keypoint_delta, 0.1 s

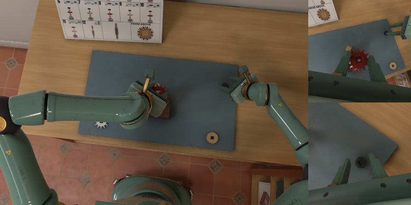R 270 1066 312, -38 82 42, 72 -2 70, 43. L -3 852 228, 33 82 46, 82 0 -57, 39. Base. Camera 1125, -2 98 22, 100 2 0

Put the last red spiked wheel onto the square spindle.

R500500500 L501503500490501505506501493 B500500500
